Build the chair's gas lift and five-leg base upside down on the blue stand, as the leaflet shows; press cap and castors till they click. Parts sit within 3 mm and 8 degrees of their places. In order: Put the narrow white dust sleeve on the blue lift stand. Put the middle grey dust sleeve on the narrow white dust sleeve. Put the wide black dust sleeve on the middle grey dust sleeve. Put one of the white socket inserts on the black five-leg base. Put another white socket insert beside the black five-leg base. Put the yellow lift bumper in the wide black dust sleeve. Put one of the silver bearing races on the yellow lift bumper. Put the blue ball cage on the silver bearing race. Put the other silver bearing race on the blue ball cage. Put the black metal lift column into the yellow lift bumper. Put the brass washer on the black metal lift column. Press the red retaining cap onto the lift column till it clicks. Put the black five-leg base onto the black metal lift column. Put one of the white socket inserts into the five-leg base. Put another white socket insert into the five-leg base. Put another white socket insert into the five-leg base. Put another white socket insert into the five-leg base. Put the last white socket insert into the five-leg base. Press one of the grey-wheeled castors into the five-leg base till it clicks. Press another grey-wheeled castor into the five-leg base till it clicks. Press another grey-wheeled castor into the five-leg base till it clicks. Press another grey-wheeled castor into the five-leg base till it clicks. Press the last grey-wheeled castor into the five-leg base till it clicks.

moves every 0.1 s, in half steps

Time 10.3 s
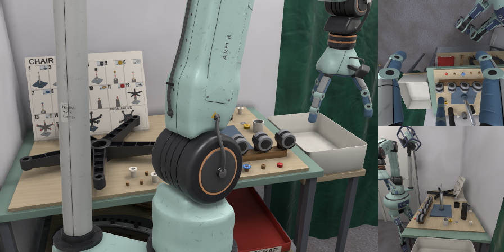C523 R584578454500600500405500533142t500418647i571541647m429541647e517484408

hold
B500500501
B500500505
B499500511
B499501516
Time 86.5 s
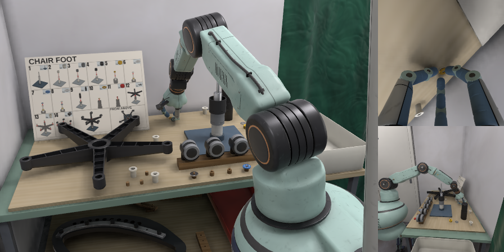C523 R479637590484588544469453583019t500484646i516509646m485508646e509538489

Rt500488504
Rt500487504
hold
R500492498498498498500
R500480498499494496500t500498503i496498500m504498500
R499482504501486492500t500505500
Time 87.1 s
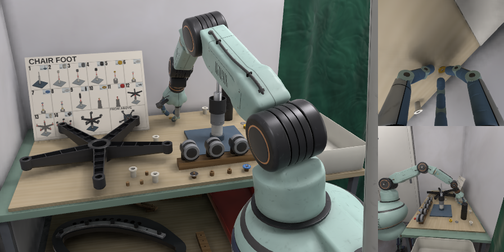C523 R479635590484589544467454582024t500475649i515509646m485508646e509537488

R499492508502478488500t500512498i496498500m504498500
R498498512504472487500t500507497i498499499m502499499
R498500512505470485500t500508497i494496497m506497497
R496498511505470485500t500503498i498499499m502499499
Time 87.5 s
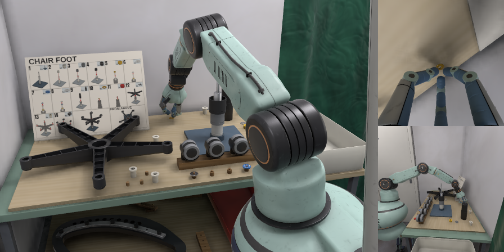C523 R478634592484589543447456572009t500487646i511506646m490506646e509539489

R496498511505470485500t500505498i495497498m505497498
R496500511503470484500t500505498i495497497m505497497
R496500511503470484500
R496500511505468485500t500496502i504502502m496502502
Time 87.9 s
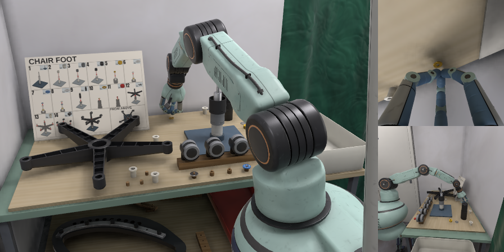C523 R477633594485590542427462556000t500492644i507504644m494504644e509543491

R496500511505470485500t500498501i500500501m500500501
R496500511505470485500
R496498513504470487500t500504498i495497497m505497497
R498500512502470486500t500499501i502502502m497502502
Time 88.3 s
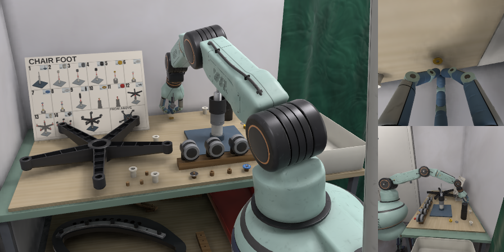C523 R476633597485590542412469536002t500490645i508504645m493504645e510547493

R498500510504472487500i503502502
R496500509504478489500
R497502508502482490500
R497506506501486492500t500499500
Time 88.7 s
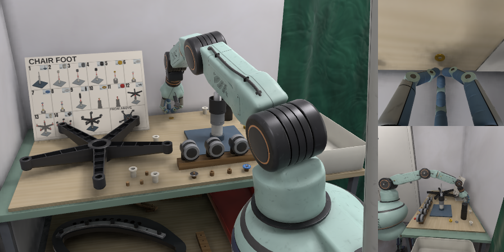C523 R476633599486590541404477518007t500489646i510506646m490506647e510552494

R499508504503490496500
R500506502500494498500
hold
hold
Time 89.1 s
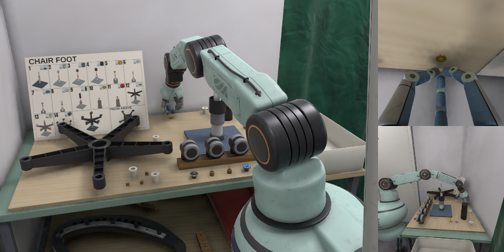C523 R475635600486590541403479513008t500488646i510506646m490506647e510554494

hold
R500508500
R500516500
R500518500
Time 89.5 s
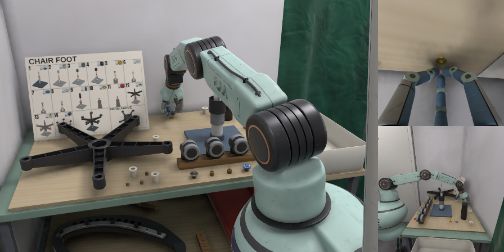C523 R475637599486590541403479513008t500488646i510506646m490506647e510555495

R500514500
hold
R500504500
hold
Rt500499501
hold
R501504496
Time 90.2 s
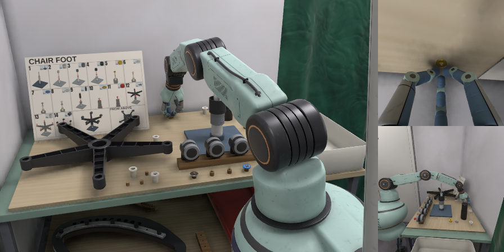C523 R476638599486590541403479513007t500489646i510506646m490506647e510555495

R501504494
R502502490
R504502487t500498501
R505504485
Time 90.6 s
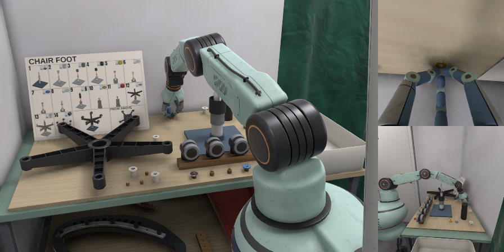C523 R476638598486590541403479513007t500489646i510506646m490506647e509552494

R505504483t500497502
R508502479
R508502477t500496502
R508504477
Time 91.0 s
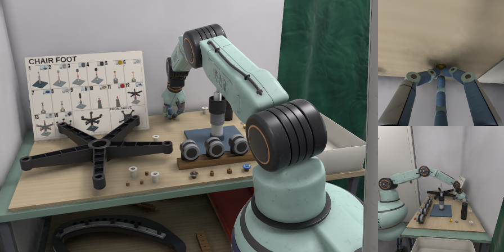C523 R478637594486590541403479513007t500490646i510506646m490506647e509545492

R508504477t500495502
R509502475
R509504475
R509504475t500495502
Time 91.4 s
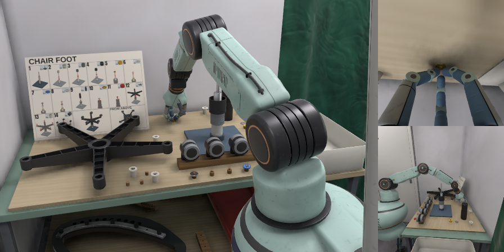C523 R479637589486590541403479513007t500489647i510506646m490506647e509539489

R509504475
R509504475
R509502475t500494502
R508502477
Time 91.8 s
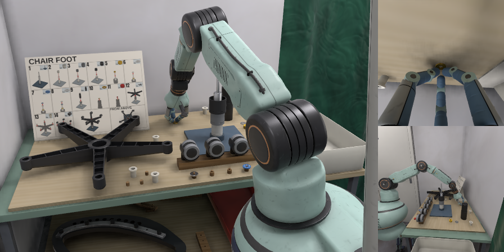C523 R481637584486590541403479513008t500488647i510506646m490506647e509534487

R508504477t500495501
R508504479
R507502481
R507502483
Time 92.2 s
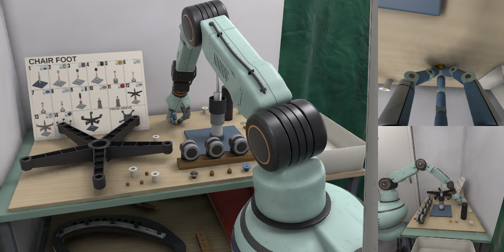C523 R483637579486590541403479513009t500487646i510506646m490506647e509530484

R507502485
R505502485t500497502
R504502487t500498502
R502502490
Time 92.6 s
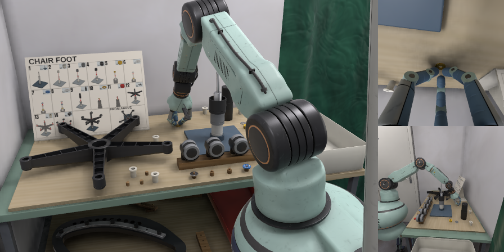C523 R484637576486590541403479513009t500487647i510506646m490506647e509527483

R503504492
R501504494t500498501
hold
hold
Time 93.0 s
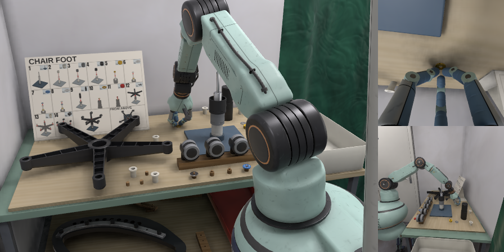C523 R485637575486590541403479513008t500488647i510506646m490506647e509527482

hold
R502482500500502500500
R505466505500506500500t500492501i505503500m495503500
R515466517498514500500t500486499i513507500m488507500
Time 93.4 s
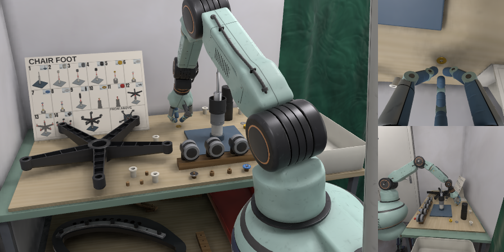C523 R485633576488590541404479517014t500483648i512507646m488507647e509525481

R527480529496524499500t500489499i512507500
R536484537498530500500
R539484542498534500500
R541484542500536500500m498501500
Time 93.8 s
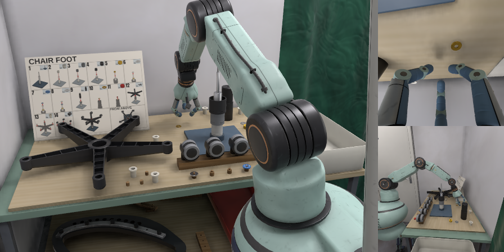C523 R493629584497591541410480539036t500474647i522513646m478513647e512527484

R543486542500536500500
R541486544502536500500
R539488544502536498500
R539488542504536499500
